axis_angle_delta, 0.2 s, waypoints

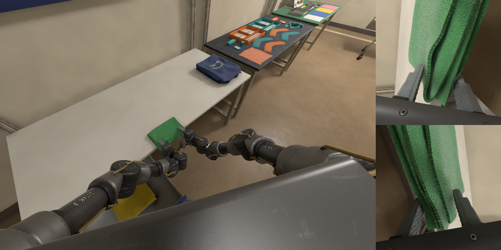R 624 -93 825, 83 46 -31, 27 15 95, 47. L 552 47 822, 80 44 -41, -36 -19 -91, 46. Base. Head -14 54. Camera 120 -18 1603, 56 -14 -81, -25 -97 0

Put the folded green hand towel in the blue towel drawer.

right position: -0.1 0.0 -0.1; rotation: 0.09 -0.40 0.91 0.2; gripper: 4.3
left position: -0.2 0.0 -0.3; rotation: -0.53 0.77 -0.36 0.3; gripper: 4.1
base: 0.0 0.0 -0.1
head: -0.7 -0.2
